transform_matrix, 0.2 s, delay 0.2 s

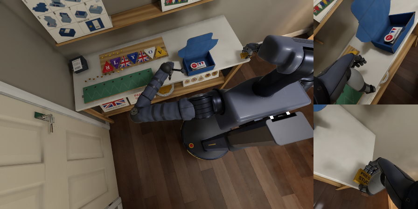R 473 -355 812, 0 0 -100, 99 -12 0, 40, tips 15 18 124, 21 73 125, 4 73 125, -12 73 122, -28 68 109. L 445 263 888, -4 3 -100, -91 41 5, 80, tips 15 0 125, 21 -94 126, 4 -94 125, -13 -95 122, -27 -95 107. Base. Camera -86 407 1806, 33 2 -94, -24 -97 -10
right matrix: 0.116 0.993 0.003 0.473 0.993 -0.116 -0.004 -0.355 -0.004 0.003 -1.000 0.812; gripper: 0.040; thumb: 0.015 0.018 0.124; index: 0.021 0.073 0.125; middle: 0.004 0.073 0.125; ring: -0.012 0.073 0.122; little: -0.028 0.068 0.109
left matrix: -0.414 -0.909 -0.043 0.445 -0.910 0.413 0.026 0.263 -0.005 0.050 -0.999 0.888; gripper: 0.080; thumb: 0.015 0.000 0.125; index: 0.021 -0.094 0.126; middle: 0.004 -0.094 0.125; ring: -0.013 -0.095 0.122; little: -0.027 -0.095 0.107
base: 0.000 0.000 0.000

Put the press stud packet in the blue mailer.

right matrix: 0.099 0.995 -0.001 0.454 0.995 -0.099 0.002 -0.318 0.002 -0.002 -1.000 0.863; gripper: 0.025; thumb: 0.015 0.037 0.121; index: 0.021 0.063 0.123; middle: 0.004 0.068 0.124; ring: -0.012 0.071 0.121
left matrix: -0.414 -0.909 -0.043 0.444 -0.910 0.413 0.025 0.263 -0.006 0.049 -0.999 0.888; thumb: 0.014 0.000 0.124; index: 0.021 -0.095 0.126; middle: 0.004 -0.094 0.126; little: -0.027 -0.096 0.106
